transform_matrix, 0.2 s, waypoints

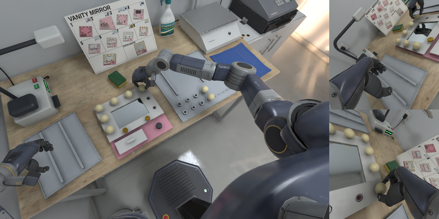R 606 -26 938, 0 0 -100, 68 73 0, 18, tips 15 23 124, 16 67 125, 6 45 62, -10 43 56, -22 42 51. L 417 421 1042, 0 -1 -100, -94 34 0, 52, tips 15 -14 124, 20 -79 125, 4 -81 126, -13 -81 122, -28 -82 109. Base. Camera 153 118 1611, 37 -24 -90, -49 -87 3
right matrix: -0.734 0.679 -0.003 0.606 0.679 0.734 0.001 -0.026 0.003 -0.001 -1.000 0.938; gripper: 0.018; thumb: 0.015 0.023 0.124; index: 0.016 0.067 0.125; middle: 0.006 0.045 0.062; ring: -0.010 0.043 0.056; little: -0.022 0.042 0.051
left matrix: -0.338 -0.941 0.000 0.417 -0.941 0.338 -0.006 0.421 0.005 -0.002 -1.000 1.042; gripper: 0.052; thumb: 0.015 -0.014 0.124; index: 0.020 -0.079 0.125; middle: 0.004 -0.081 0.126; ring: -0.013 -0.081 0.122; little: -0.028 -0.082 0.109
base: 0.000 0.000 0.000

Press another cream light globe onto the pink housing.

right matrix: -0.734 0.679 -0.002 0.606 0.679 0.734 0.002 -0.026 0.003 0.001 -1.000 0.939; gripper: 0.003; thumb: 0.017 0.046 0.118; index: 0.019 0.046 0.118; little: -0.022 0.042 0.050
left matrix: -0.338 -0.941 0.002 0.417 -0.941 0.338 -0.005 0.421 0.004 -0.003 -1.000 1.042; gripper: 0.051; index: 0.021 -0.080 0.125
